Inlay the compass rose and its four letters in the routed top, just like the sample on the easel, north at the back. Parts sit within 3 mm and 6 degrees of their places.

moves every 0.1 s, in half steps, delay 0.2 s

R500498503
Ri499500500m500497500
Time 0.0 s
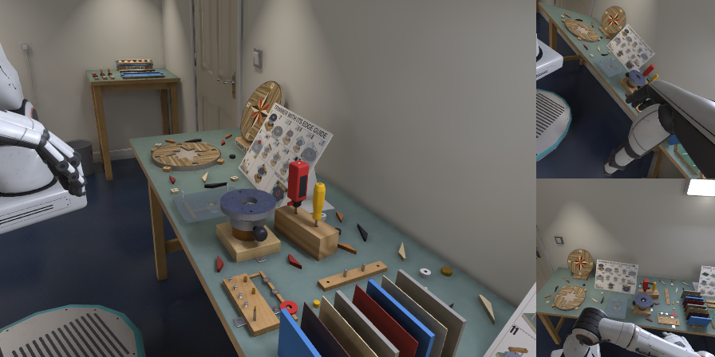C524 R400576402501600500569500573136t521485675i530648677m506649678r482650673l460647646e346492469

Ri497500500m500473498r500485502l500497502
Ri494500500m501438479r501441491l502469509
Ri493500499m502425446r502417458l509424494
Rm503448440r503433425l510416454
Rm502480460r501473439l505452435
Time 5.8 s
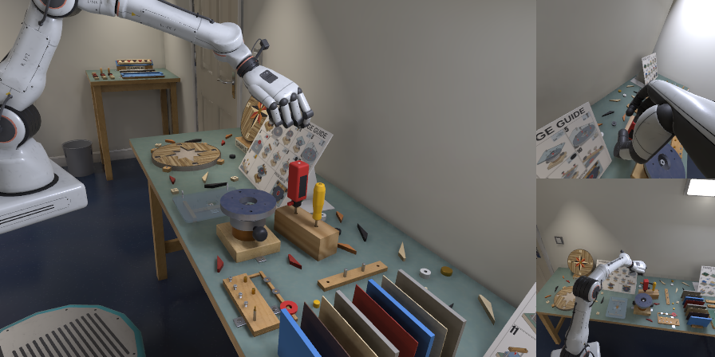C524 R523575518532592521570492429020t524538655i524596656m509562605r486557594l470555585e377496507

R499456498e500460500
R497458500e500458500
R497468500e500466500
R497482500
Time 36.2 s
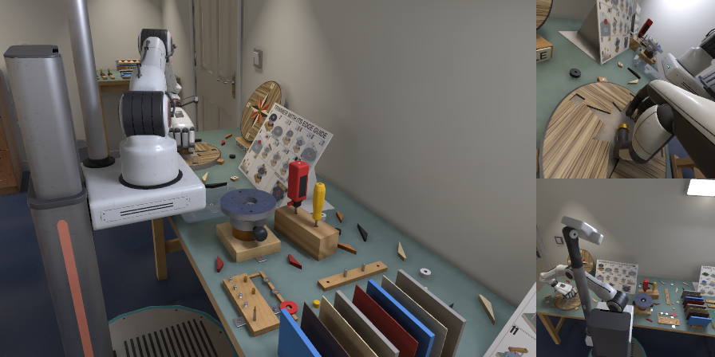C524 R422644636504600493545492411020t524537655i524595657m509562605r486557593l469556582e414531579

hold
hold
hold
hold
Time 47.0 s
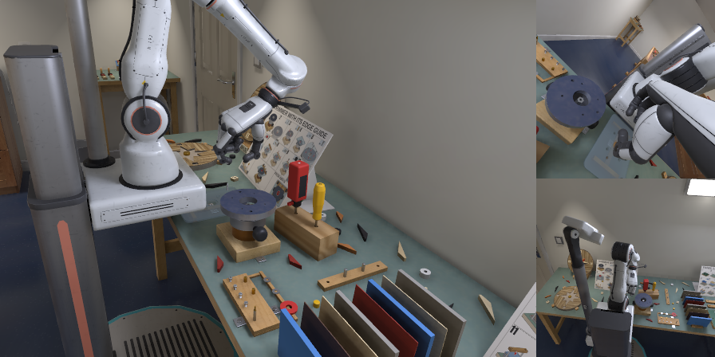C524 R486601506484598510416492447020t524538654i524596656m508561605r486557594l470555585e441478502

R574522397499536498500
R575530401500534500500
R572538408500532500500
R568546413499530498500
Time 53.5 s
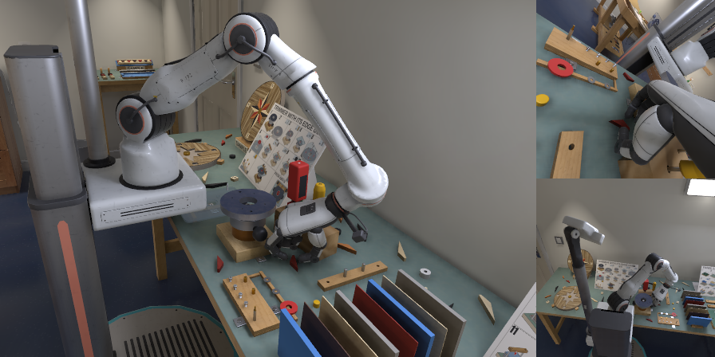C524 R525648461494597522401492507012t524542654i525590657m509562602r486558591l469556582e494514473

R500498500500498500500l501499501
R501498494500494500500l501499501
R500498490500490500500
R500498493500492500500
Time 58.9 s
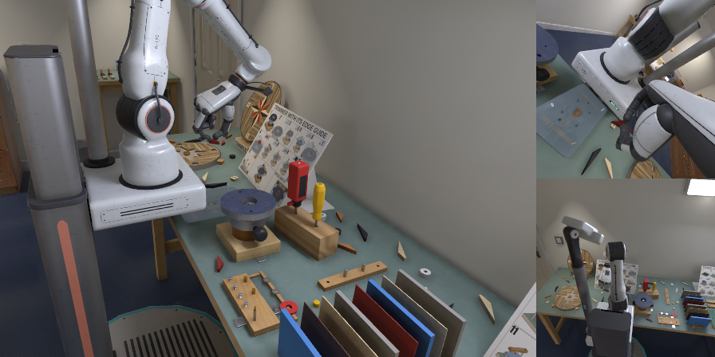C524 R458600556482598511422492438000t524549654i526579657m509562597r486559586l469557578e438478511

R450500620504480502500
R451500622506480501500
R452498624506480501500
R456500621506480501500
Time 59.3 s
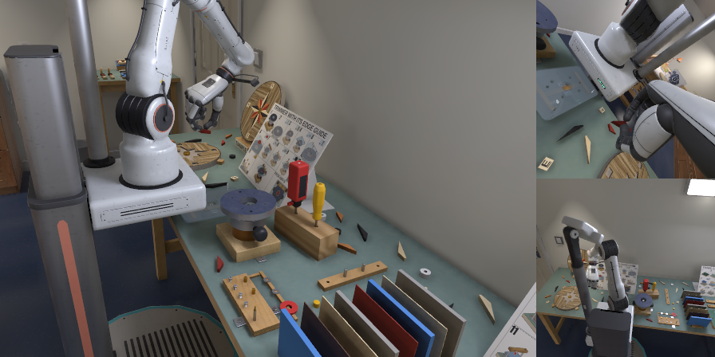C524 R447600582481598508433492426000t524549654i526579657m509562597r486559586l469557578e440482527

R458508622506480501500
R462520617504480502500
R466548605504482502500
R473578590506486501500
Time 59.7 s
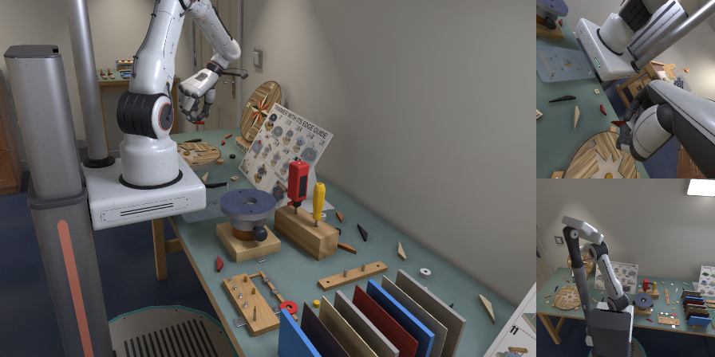C524 R437600608480598505445493417000t524549654i526579657m509562597r486559586l469557578e440492546

R481598567506490501500
R487606548506492501500
R492602530
R494586516504498499500
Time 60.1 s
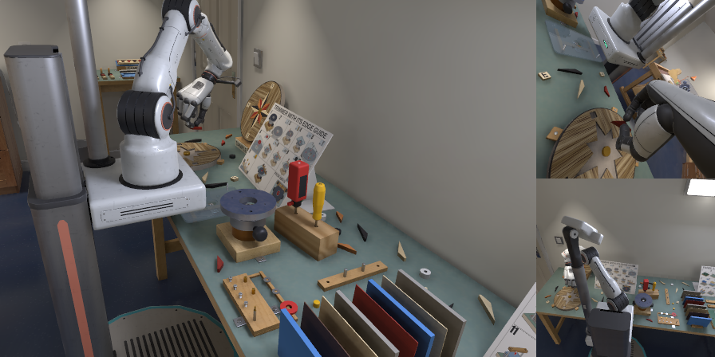C524 R431614628478598503455492411000t524549654i526579657m509562597r486559586l469557578e439509566

R496570508504498499500
R498554504
R498536501
R499522498
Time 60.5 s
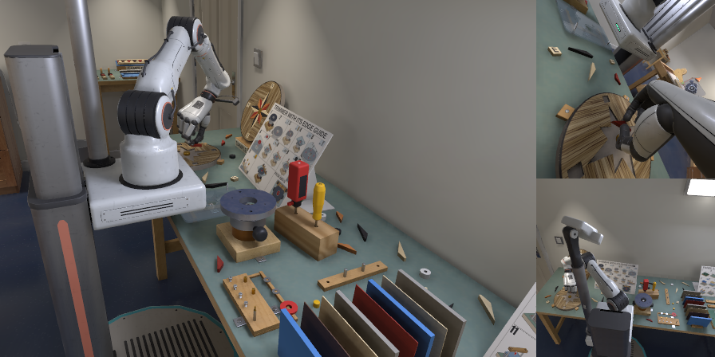C524 R429634632478598502457493410000t524549654i526579657m509562597r486559586l469557578e439522574

R499510498
hold
hold
hold
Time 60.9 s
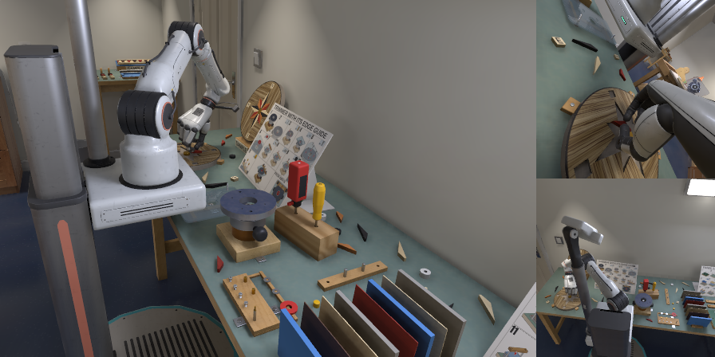C524 R429640633478598503457494410000t524549654i526579657m509562597r486559586l469557578e439524576

hold
R500498497
R502498496
hold
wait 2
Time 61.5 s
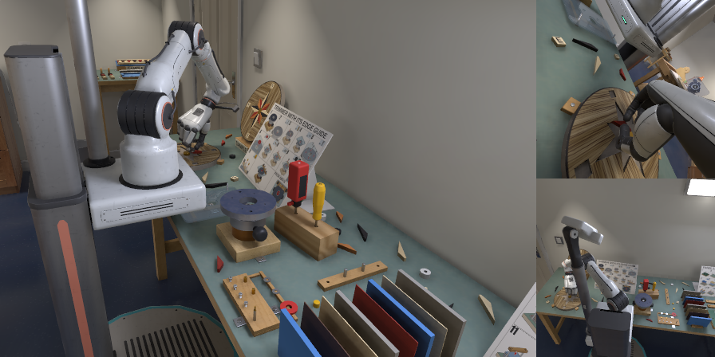C524 R429640633478598504457494410000t524549654i526579657m509562597r486559586l469557578e439524576

R500500497
R502504496498498501500
R502506496
R500506497
R498506497
hold
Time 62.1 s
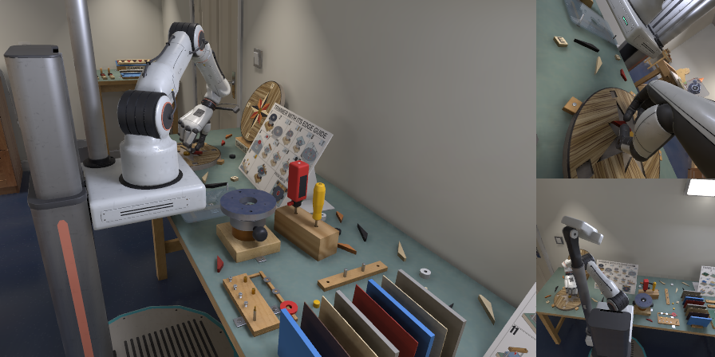C524 R430641633478597503458493409000t524549654i526579657m509562597r486559586l469557578e439525576

R497502500
R499502498
R499506498
R500506497
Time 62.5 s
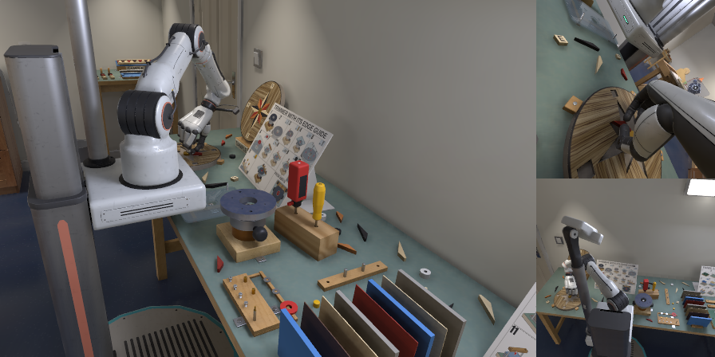C524 R429642633478597503458493409000t524549654i526579657m509562597r486559586l469557578e439526576

R500506497
R500504497
hold
hold
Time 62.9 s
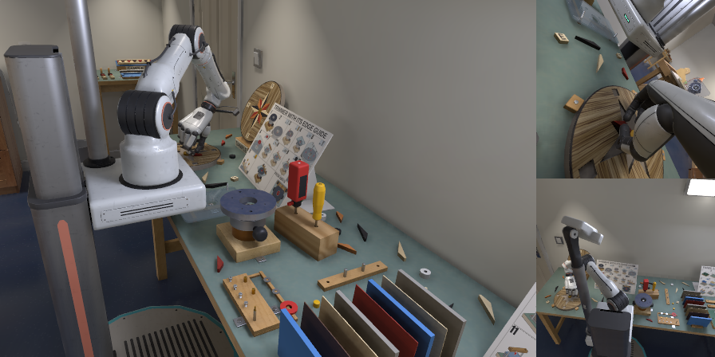C524 R429643633478597503458493409000t524549654i526579657m509562597r486559586l469557578e439527577

hold
Rt500501500i500499500
Rt500499500i500499500
Ri500501500
Rt500498500i500502500
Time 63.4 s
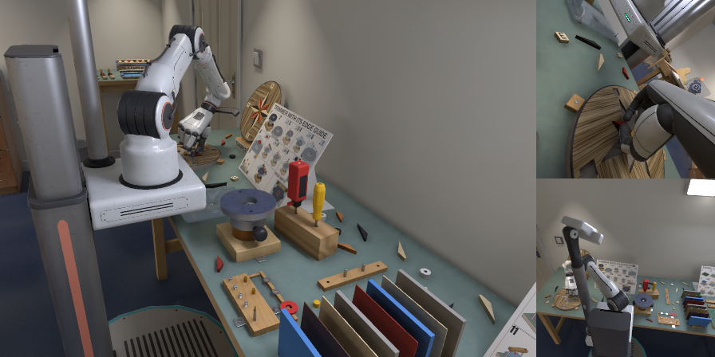C524 R429644633478597503458493409000t524549654i526580657m509562597r486559586l469557578e439527577

Rt500495500i499508500m500500503r500499502l500499502
Rt500493500i499510499m500499504r500498504l501498503
R500494497t500496500m500499505r500498504l501498504
R502486496m500500503r500500503l500500502
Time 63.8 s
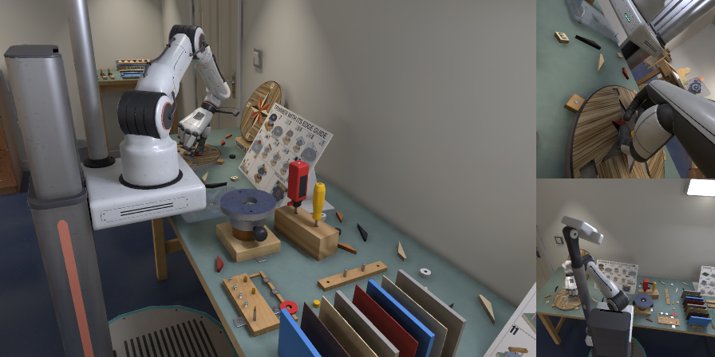C524 R429644633478597503458493409004t524547655i526583657m509562598r486558586l469557578e439527577

R508478490500498500500m500500503r500500503l500500502
R517474479500496500500m500501503r500500503l500500502
R532474463500492497500l501500502
R547474448500488497500
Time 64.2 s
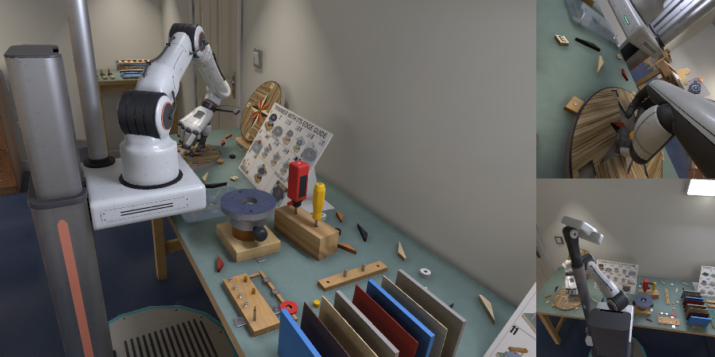C524 R430641632478597503459493409012t524542655i525590656m509561603r486557591l469555582e440525576

R561472433498486497500r500500501
R569468425497484495500
R578464416498480494500
R582462411497478492500
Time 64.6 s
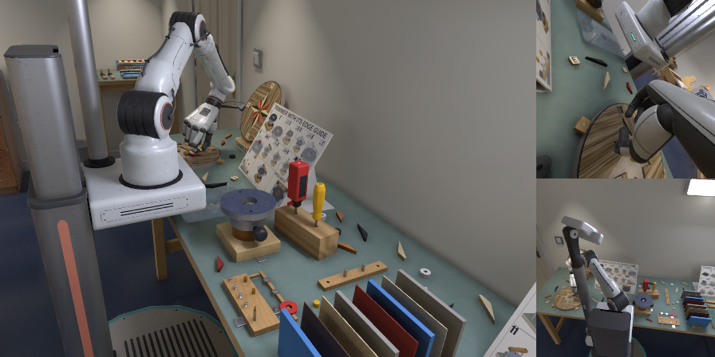C524 R440636622479598502466494406013t524542655i525590656m509562605r486557593l470555584e442516570

R582462408497480492500
R582464408495480493500
R582464408495478493500
R582464408496476491500
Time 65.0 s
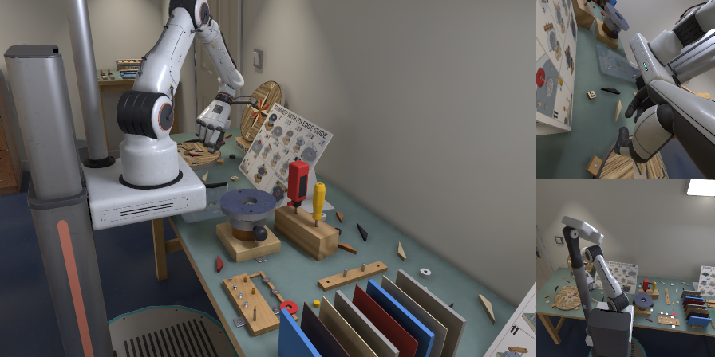C524 R457629603483599500480496402012t524543655i525590656m509562605r486557594l470555584e446503558

R584462407496478491500
R583462410497478492500
R583462410497478492500
R581464409497478492500
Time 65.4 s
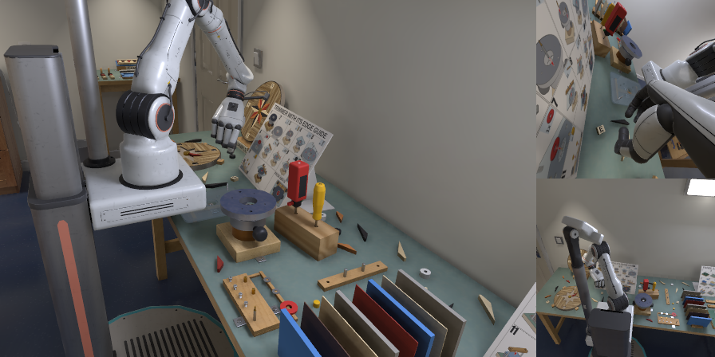C524 R476621584488599497496497400012t524543655i525590656m509562605r486557594l470555584e447493545

R581464409499476491500
R584464407499476491500
R585464409499478491500
R587466408498478490500
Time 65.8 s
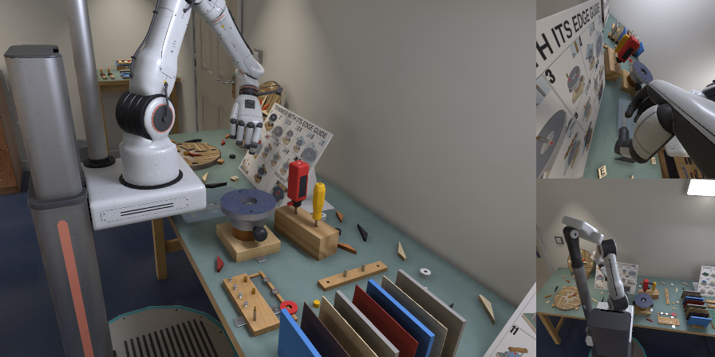C524 R494613565492600497513498401012t524543655i525590656m509562605r486557594l470555584e447485531

R584468407499478491500
R582470408499480491500
R585470409499480491500
R583474410499480491500
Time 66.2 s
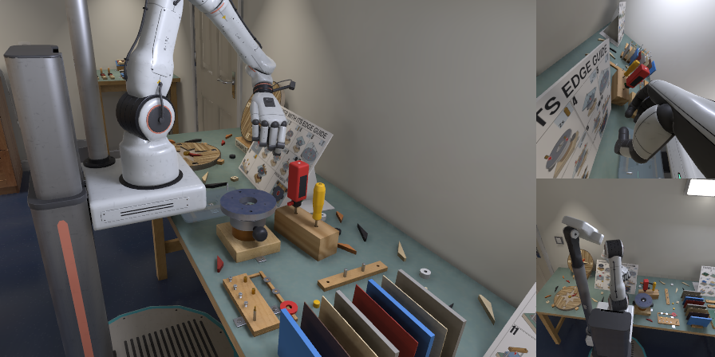C524 R512607545497600497529498404012t524543655i525590656m509562605r486557594l470555584e444480517

R580480412500482493500
R573488420500484493500
R569492425500484493500
R568496426501486494500
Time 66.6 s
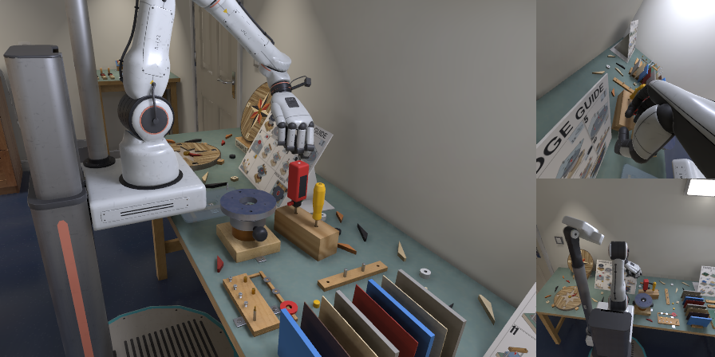C524 R530602526501600499543498410012t524543655i525590656m509562605r486557594l470555584e441478508

R566502427501486494500
R566508424501486494500
R570514419501484494500
R577518414503482493500
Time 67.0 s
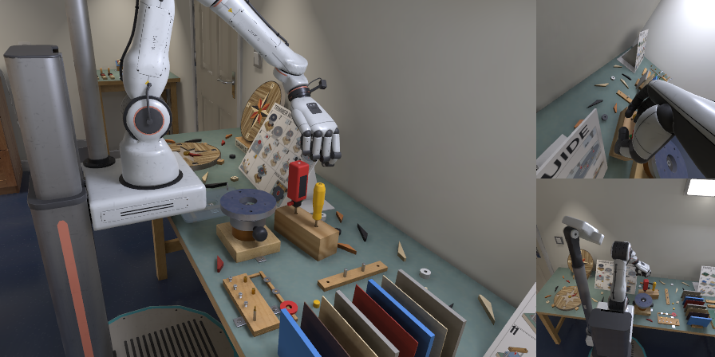C524 R545601511503600501553499415012t524543655i525590656m509562605r486557594l470555584e443478504

R582520411503482493500
R585522406504482495500
R584526407504482495500
R586528403504482495500
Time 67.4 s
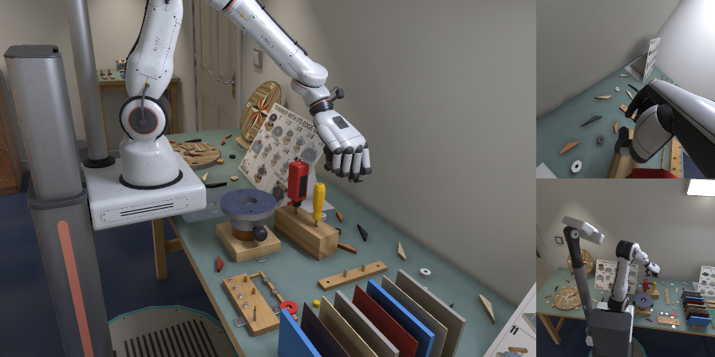C524 R562605493505600504564500423012t524543655i525590656m509562605r486557594l470555584e452480501

R585530406504484495500
R585532409504484495500
R586536410503486493500
R586540410501488492500
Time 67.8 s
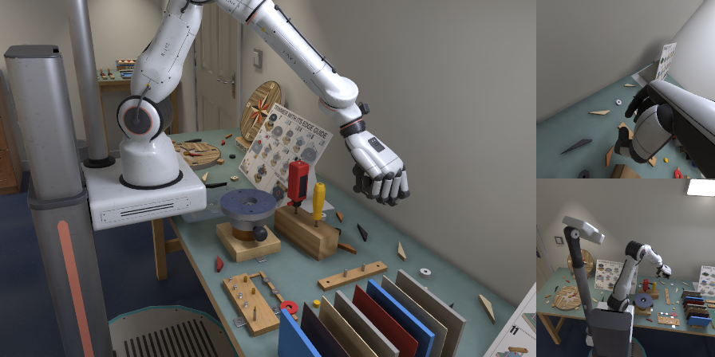C524 R580612474504599509574503432012t524543655i525590656m509562605r486557594l470555584e467486494

R585544411501488492500
R585546411502490489500
R584550414501492487500
R582554415499492488500
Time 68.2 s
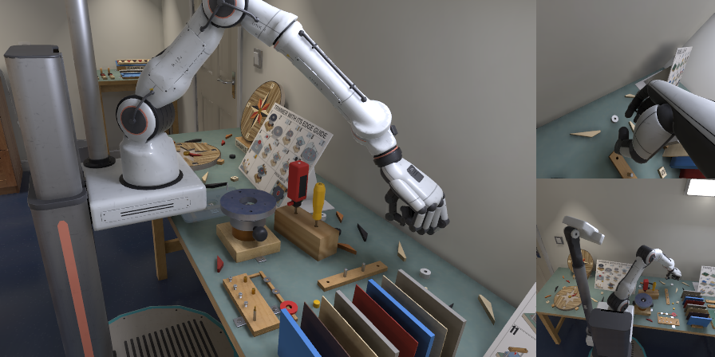C524 R599621456505599512581503441012t524543655i525590656m509562605r486557594l470555584e483499483

R580556422499492488500
R577556429498492487500
R569550442498492487500
R559538459498494487500
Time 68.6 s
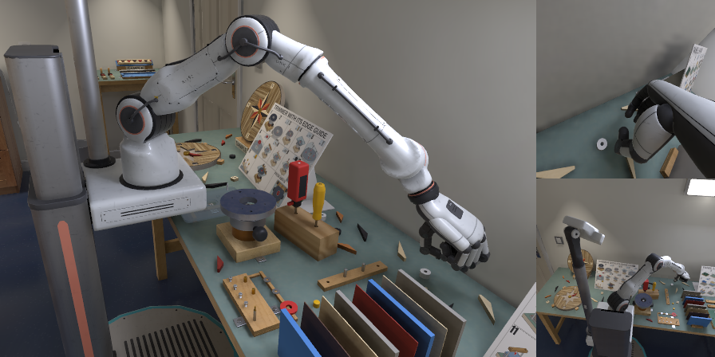C524 R617632439509599514585500447012t524543655i525590656m509562605r486557594l470555584e496517472

R547524472499496488500
R532514487499496491500
R520506493
R510500498498500494500
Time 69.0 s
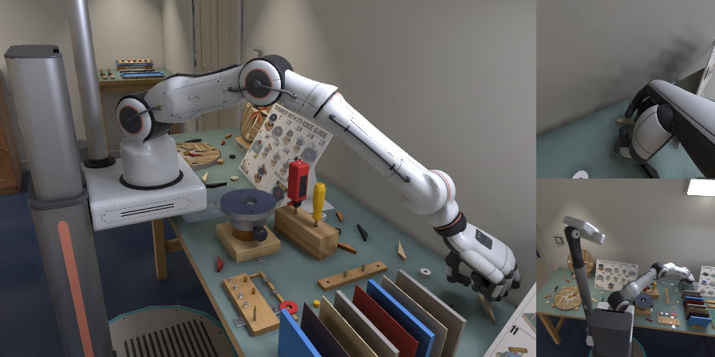C524 R631641429514598515588494452012t524543655i525590656m509562605r486557594l470555584e504536466

R504498499499500496500
hold
hold
hold
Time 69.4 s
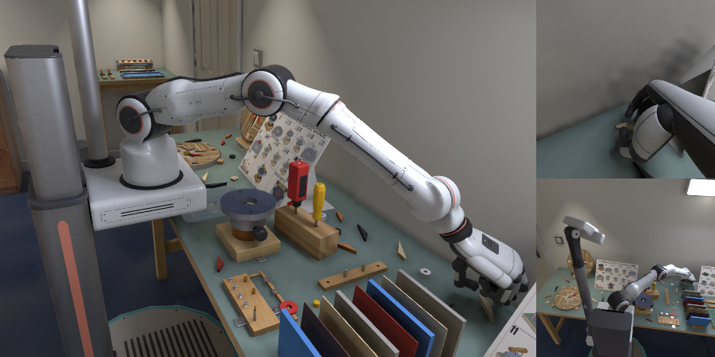C524 R634642428517597514588491454012t524543655i525590656m509562605r486557594l470555584e505540465

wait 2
R497496502
hold
R497496502
hold
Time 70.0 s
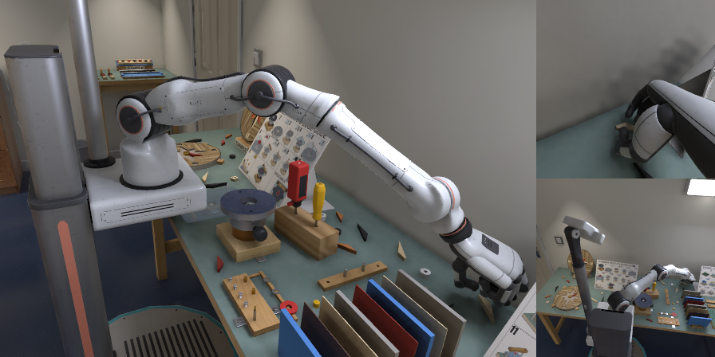C524 R634642428517597514588491453012t524543655i525590656m509562605r486557594l470555584e505540465

hold
R506506491
R511514480
R507522483502502499500
R503516493
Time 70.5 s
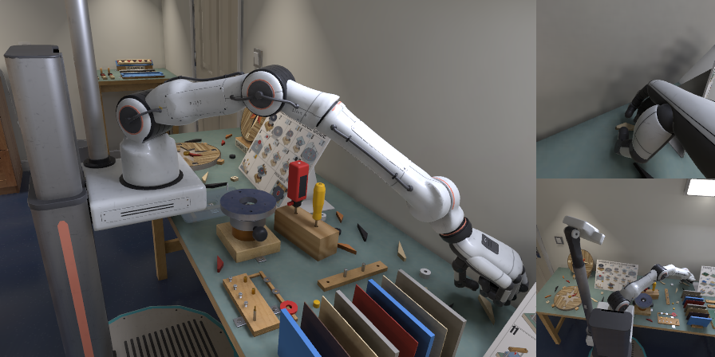C524 R635643428517597514588491453012t524543655i525590656m509562605r486557594l470555584e505541465

R498512501
R498508501
hold
hold
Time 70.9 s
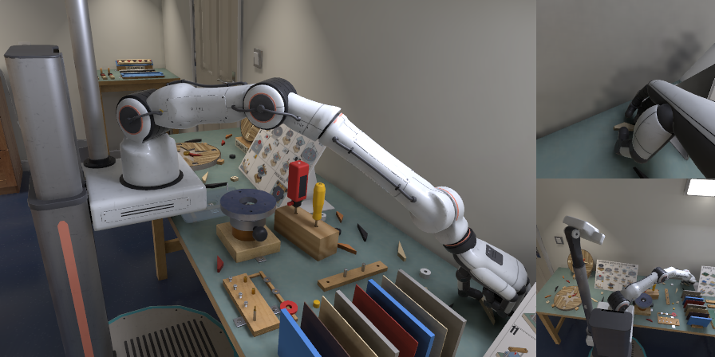C524 R636647425518597515588491453012t524543655i525590656m509562605r486557594l470555584e506546463

hold
hold
Rt500503500i500498500
Rt500505500i500495500
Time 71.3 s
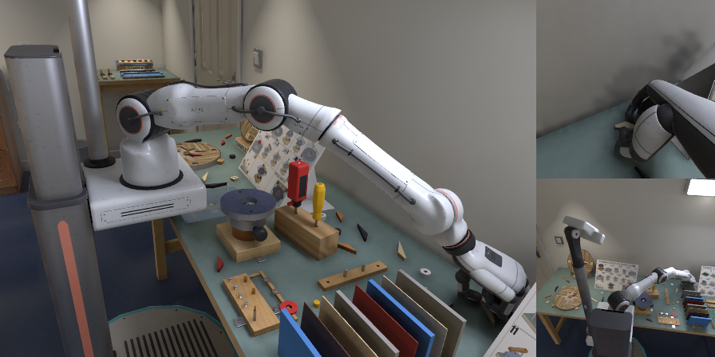C524 R636648425518597515588491453012t524543655i525590656m509562605r486557594l470555584e506547463

hold
Rt500503500i500495500
Rt500502500i500495500
Rt500502500i500495500
Rt500503500i501495500
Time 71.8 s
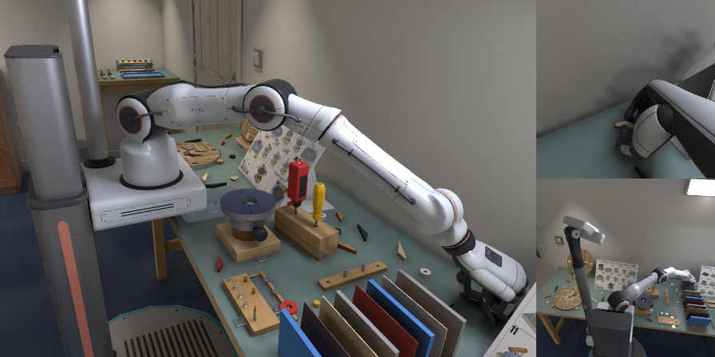C524 R636648425518597515588491453005t524547655i525586657m509562605r486557594l470555584e506547463

Rt500504500i501495500
Rt500504500i501495500
Rt500500499i500498499
Rt500501498i500498498m500500497r499501497l500501498
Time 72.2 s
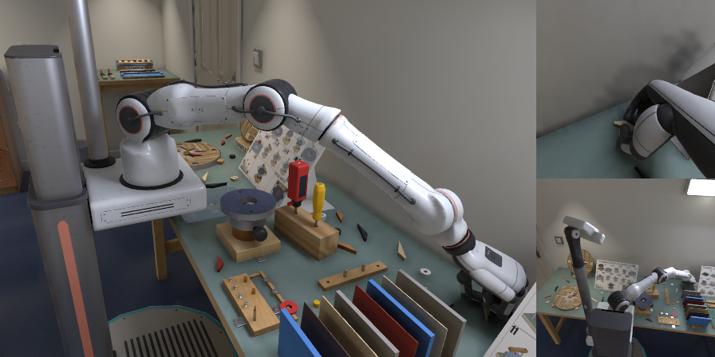C524 R636648425518597515588491453000t524550655i526581657m509562605r486557594l470555584e506547463

Rm500499495r500500496l500500496
Rt501504499i501496499m500500495r500500496l501500496
Rm500500496r500501496l501501497
hold
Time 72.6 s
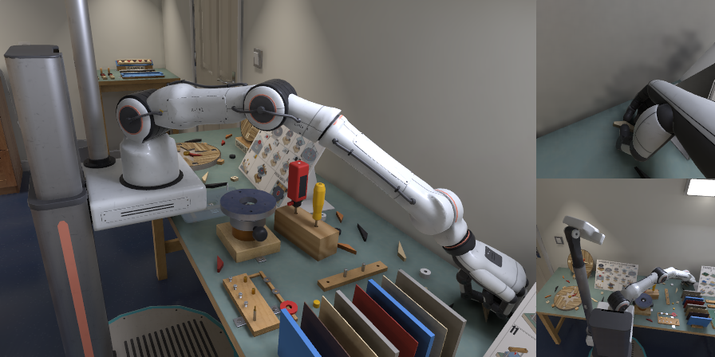C524 R636648425518597515588491453000t524549655i526580657m509562602r486557591l470556582e506547463

Ri500497498m500500498r500501497l500501498
R497494502
R497490502
R492486503
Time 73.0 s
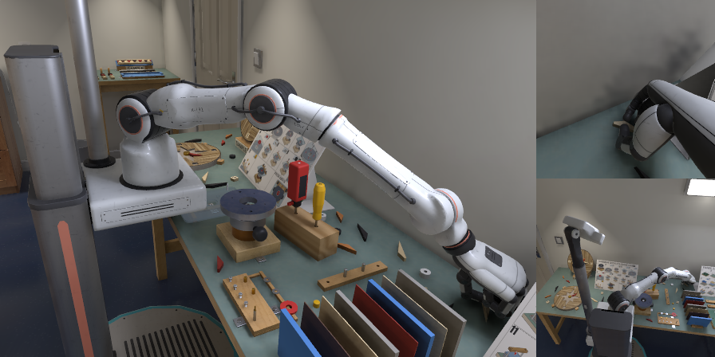C524 R636648425518597515588491453000t524549655i526580658m509562598r486558587l470557579e506547463

R485484506501500502500
R471480518503502505500
R454476532506502505500
R436468552
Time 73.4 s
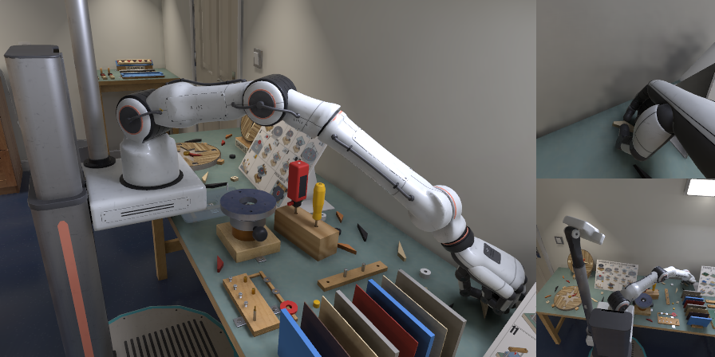C524 R635646426518597515588491453000t525550655i526580657m509562597r486558586l470557578e505543464

R425456567502500506500
R419450579501498509500
R413448585501496509500
R413450585501496509500
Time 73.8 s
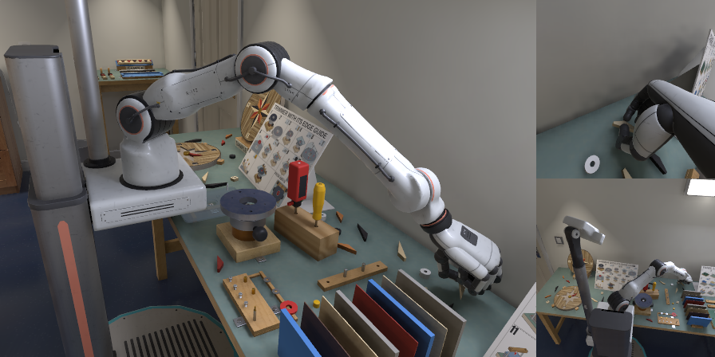C524 R623639436516597517587495451000t525550655i526580657m509562597r486558586l470557578e499525468

R414450587501496512500
R413454588501496512500
R414456587500496510500
R412456591500496510500
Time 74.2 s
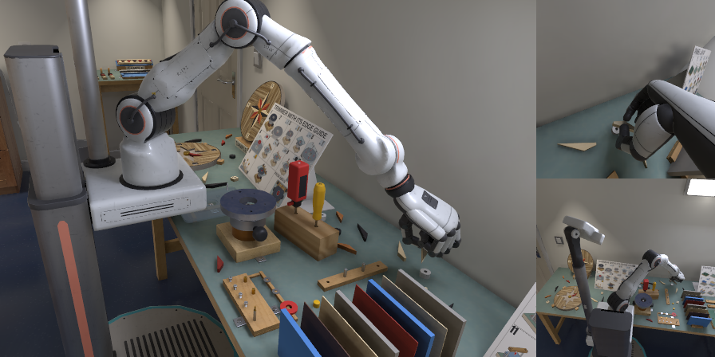C524 R604629454511598517588499452000t525550655i526580657m509562597r486558586l470557578e487504478

R412456591500496510500
R412458591498496511500
R415462591498496511500
R415460594500496510500
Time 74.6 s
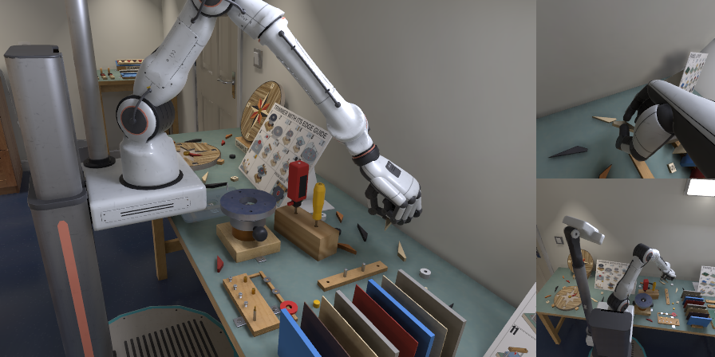C524 R585620472506598516589502454000t525550655i526580657m509562597r486558586l470557578e472490488

R415460591500496510500
R414460590497496510500
R414460590497496510500
R417462590499496508500
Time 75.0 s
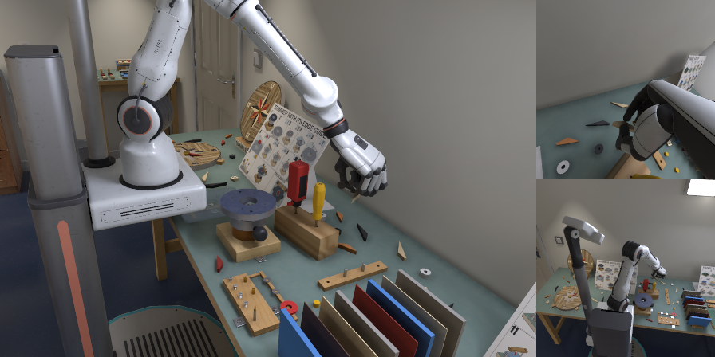C524 R567611491500599515590506456000t525550655i526580657m509562597r486558586l470557578e455481496

R420466588499496508500
R421472582499494506500
R424478580501492504500
R427484578501492504500
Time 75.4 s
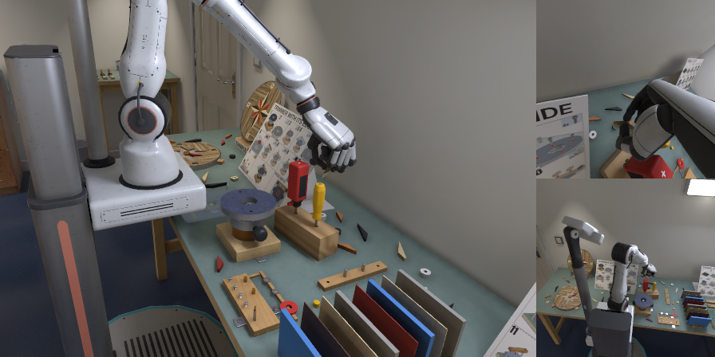C524 R549603510496599511590508457000t525550655i526580657m509562597r486558586l470557578e436477499

R429486577501492504500
R425490582501492504500
R425492584502490506500
R421496589500490507500
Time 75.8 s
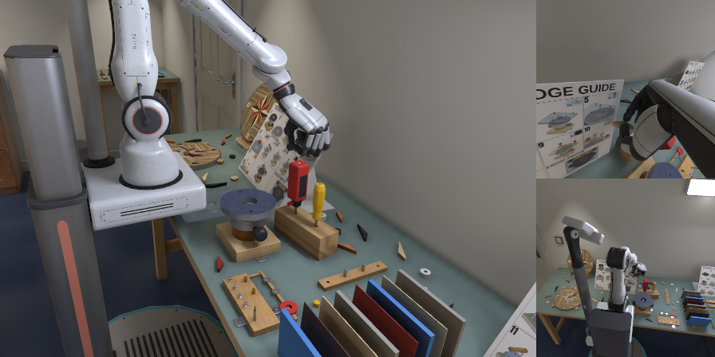C524 R532599526495599510592508462000t525550655i526580657m509562597r486558586l470557578e422476496

R416500593501488509500
R415504594503486508500
R413506595505486507500
R412512594505486507500
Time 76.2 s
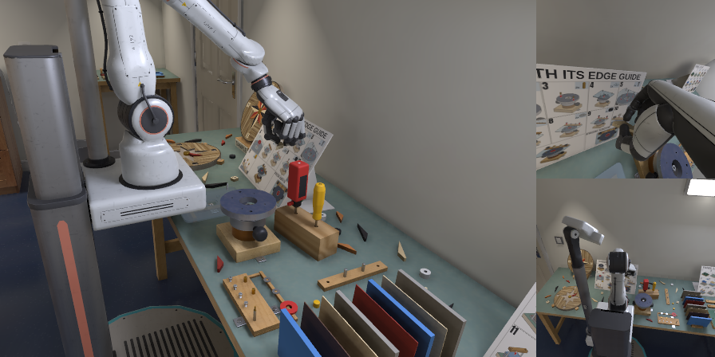C524 R515598545492599508594510468000t525550655i526580657m509562597r486558586l470557578e418477492

R412518591505486507500
R411526589505486507500
R412530586506486505500
R412536586508484504500
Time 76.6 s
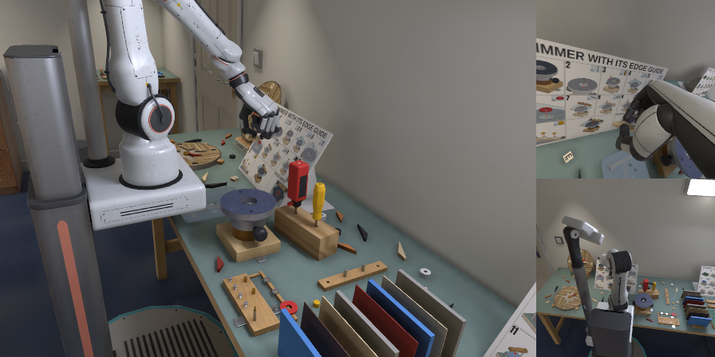C524 R496601565490599509597512478000t525550655i526580657m509562597r486558586l470557578e421477490

R413540585508484501500
R415544584507482500500
R413548585508480497500
R416550583509480496500t499504498m500500499
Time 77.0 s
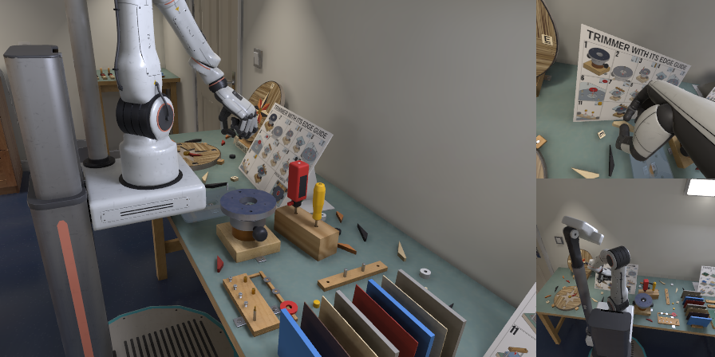C524 R477608583488599510598513488000t525550655i526580657m509562597r486558586l470557578e426476499

R416554583509480496500
R416554583510478493500
R415554581510478493500
R417552577510478493500
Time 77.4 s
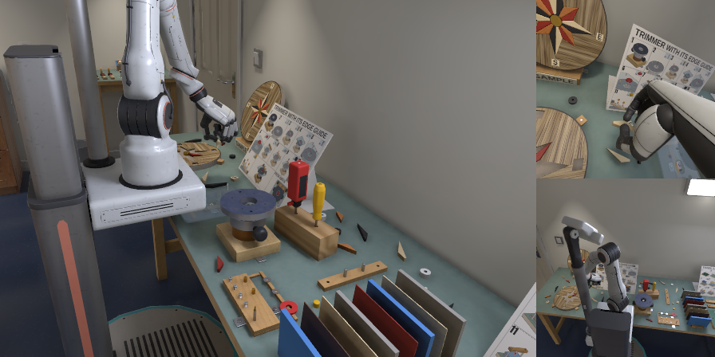C524 R459619601491599513600508503000t524550655i526580657m509562597r486558586l470557578e427478517

R420552573510478490500
R429548562510480490500
R439540552509484491500
R451530542508488494500
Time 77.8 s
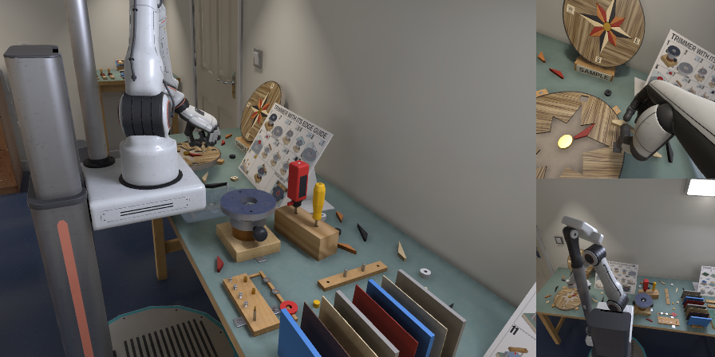C524 R441631618497598517598500519000t523551655i526580657m509562597r486558586l470557578e421485536

R461524532507490495500
R475518520505492497500
R484510511503494498500
R492504506
